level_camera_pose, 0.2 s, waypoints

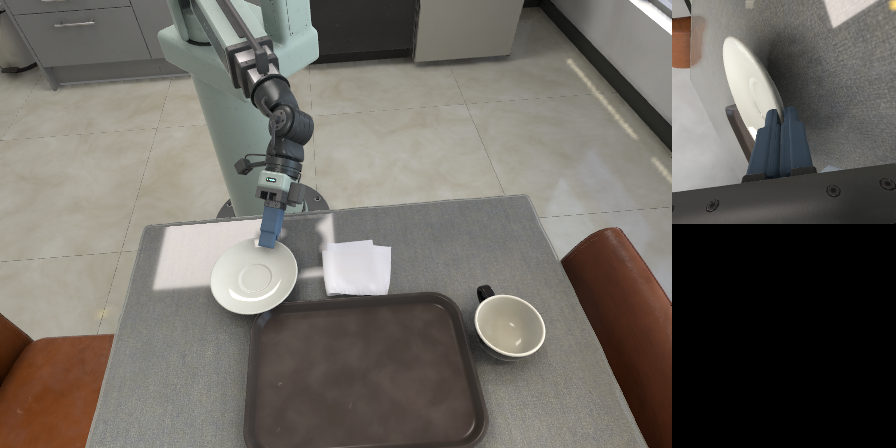R -153 662 524, -22 60 -77, 16 80 58, 4. Camera 706, -3 76 65, 100 4 0
R462665381478560423516580558004

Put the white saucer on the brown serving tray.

R468660373488560421510580559000
